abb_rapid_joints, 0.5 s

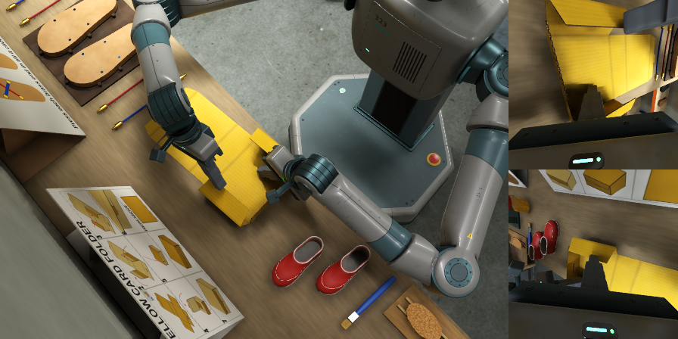R joints 84 39 -68 98 -78 84 -120, 621 -110 92, 0 47 -88, -1 -88 -47, 0. L joints 76 25 -74 116 85 -71 87, 508 -71 16, -1 -54 -84, 0 -84 54, 0. Torso joints 528. Base. Camera 935 269 1414, -28 -24 -93, -67 75 1
T_ROB_R: MoveAbsJ [83.6,38.9,-68.1,98.3,-78.0,84.3,-120.0], vmax, fine, tool0;
T_ROB_R: g_MoveTo 0.0;
T_ROB_L: MoveAbsJ [76.5,25.3,-74.5,115.5,84.6,-71.2,87.1], vmax, fine, tool0;
T_ROB_L: g_MoveTo 0.0;
Set_torso [528.4];
Set_base [0.0,0.0,0.0];

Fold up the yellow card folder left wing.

T_ROB_R: MoveAbsJ [80.5,40.0,-68.7,101.1,-80.7,81.7,-119.4], vmax, fine, tool0;
T_ROB_L: MoveAbsJ [76.3,25.1,-74.9,115.3,84.0,-71.3,87.3], vmax, fine, tool0;
Set_base [0.1,0.0,0.0];
